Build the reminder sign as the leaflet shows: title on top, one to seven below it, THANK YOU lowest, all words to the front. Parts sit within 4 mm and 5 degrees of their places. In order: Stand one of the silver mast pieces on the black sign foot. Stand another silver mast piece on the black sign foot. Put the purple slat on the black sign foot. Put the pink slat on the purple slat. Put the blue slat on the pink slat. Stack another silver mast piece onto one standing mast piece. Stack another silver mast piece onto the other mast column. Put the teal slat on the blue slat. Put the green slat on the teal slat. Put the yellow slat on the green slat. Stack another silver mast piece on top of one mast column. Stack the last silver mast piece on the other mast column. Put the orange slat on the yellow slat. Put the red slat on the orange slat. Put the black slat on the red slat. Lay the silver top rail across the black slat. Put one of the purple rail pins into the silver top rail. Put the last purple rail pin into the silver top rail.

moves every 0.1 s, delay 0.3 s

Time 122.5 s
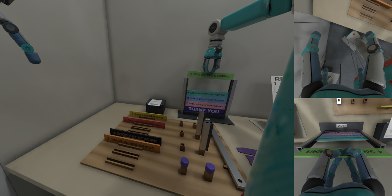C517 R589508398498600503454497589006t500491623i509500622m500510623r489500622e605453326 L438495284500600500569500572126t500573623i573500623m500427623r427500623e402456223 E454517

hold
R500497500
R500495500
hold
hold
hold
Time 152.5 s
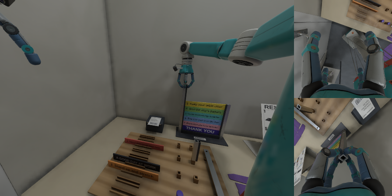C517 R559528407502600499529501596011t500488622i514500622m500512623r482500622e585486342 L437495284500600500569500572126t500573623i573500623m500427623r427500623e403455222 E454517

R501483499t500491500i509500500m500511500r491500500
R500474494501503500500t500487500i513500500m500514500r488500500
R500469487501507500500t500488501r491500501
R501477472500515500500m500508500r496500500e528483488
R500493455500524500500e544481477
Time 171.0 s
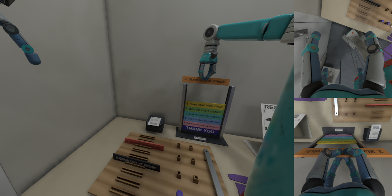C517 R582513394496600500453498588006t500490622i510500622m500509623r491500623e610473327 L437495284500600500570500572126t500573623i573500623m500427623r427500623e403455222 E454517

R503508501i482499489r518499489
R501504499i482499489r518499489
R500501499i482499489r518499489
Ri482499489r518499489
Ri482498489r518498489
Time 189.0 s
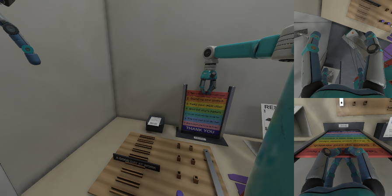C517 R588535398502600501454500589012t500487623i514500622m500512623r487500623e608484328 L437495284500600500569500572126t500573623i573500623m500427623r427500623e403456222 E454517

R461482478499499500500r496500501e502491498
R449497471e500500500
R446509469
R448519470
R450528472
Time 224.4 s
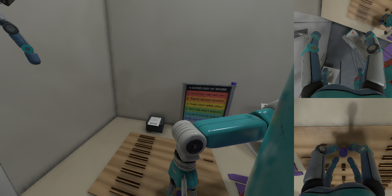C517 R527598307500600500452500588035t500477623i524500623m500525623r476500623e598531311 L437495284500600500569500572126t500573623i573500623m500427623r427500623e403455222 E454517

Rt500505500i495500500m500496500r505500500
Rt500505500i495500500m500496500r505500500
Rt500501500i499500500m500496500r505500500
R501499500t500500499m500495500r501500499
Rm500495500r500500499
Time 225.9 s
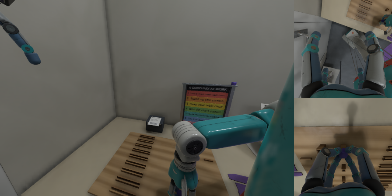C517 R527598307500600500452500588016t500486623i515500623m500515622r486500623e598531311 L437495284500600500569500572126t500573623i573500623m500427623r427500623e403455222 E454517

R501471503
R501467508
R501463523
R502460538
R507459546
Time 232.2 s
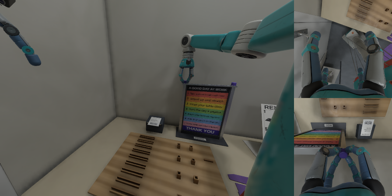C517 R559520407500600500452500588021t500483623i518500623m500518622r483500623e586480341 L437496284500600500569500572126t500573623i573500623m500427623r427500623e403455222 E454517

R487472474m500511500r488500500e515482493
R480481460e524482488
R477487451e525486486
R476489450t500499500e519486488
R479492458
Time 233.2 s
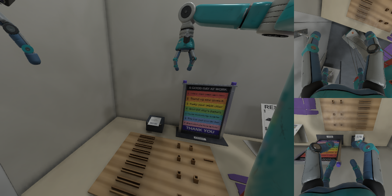C517 R543501378500600500452500588060t500463623i536500623m500537623r463500623e598466334 L437495284500600500570500572126t500573623i573500623m500427623r427500623e403455222 E454517

hold
hold
hold
hold
hold
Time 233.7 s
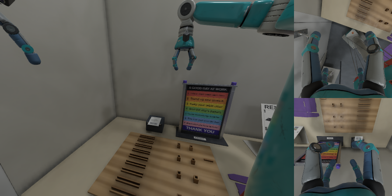C517 R542500376500600500452500588060t500463623i536500623m500537623r463500623e598466334 L437495284500600500570500572126t500573623i573500623m500427623r427500623e403455222 E454517

hold
hold
hold
hold
hold
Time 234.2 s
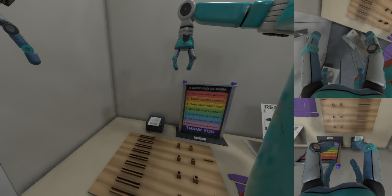C517 R542500376500600500452500588060t500463623i536500623m500537623r463500623e598466334 L437495284500600500569500572126t500573623i573500623m500427623r427500623e403455222 E454517

done
